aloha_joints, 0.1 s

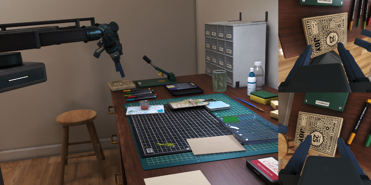R joints -68 154 190 18 -67 11, 301 634 100, -11 47 -88, 78 -50 -37, 57. L joints 84 97 135 26 -106 -31, 204 723 103, 38 -32 -86, 66 -56 50, 57. Torso joints 571. Camera 1335 -531 381, -60 76 -25, 79 60 -7
[1.472, 0.097, 0.135, 0.446, -1.858, -0.541, 0.71, -1.189, 0.154, 0.190, 0.306, -1.168, 0.188, 0.71, 0.571]

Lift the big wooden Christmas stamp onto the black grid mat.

[1.473, 0.097, 0.135, 0.448, -1.860, -0.541, 0.71, -1.189, 0.154, 0.190, 0.307, -1.168, 0.187, 0.71, 0.569]
